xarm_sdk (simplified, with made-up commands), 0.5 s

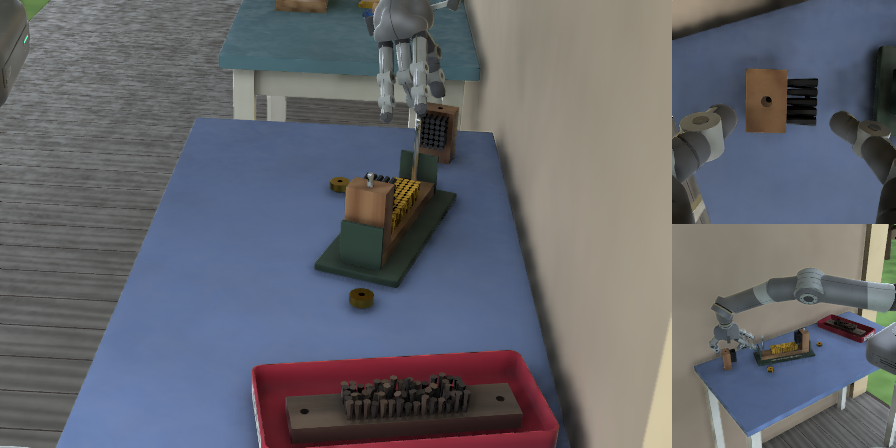R 769 348 118, 34 -20 -92, -46 -88 3, 76, tips 0 -51 176, 30 125 157, 0 49 178, -30 122 159. Camera 414 -1291 729, 11 88 -46, 99 -11 4
arm.set_servo_cartesian([768.8, 348.4, 117.6, 178.4, -23.1, -27.1])
arm.set_gripper_position(424)
arm.move_thumb(0.0, -50.7, 175.7)
arm.move_index(30.3, 124.5, 157.1)
arm.move_middle(0.0, 48.5, 177.9)
arm.move_ring(-30.3, 122.0, 159.4)

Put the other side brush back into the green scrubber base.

arm.set_servo_cartesian([782.0, 341.2, 81.5, 178.5, -23.1, -26.7])
arm.set_gripper_position(430)
arm.move_thumb(0.0, -51.1, 175.7)
arm.move_index(30.3, 124.7, 157.4)
arm.move_middle(0.0, 49.3, 177.9)
arm.move_ring(-30.3, 126.0, 155.4)
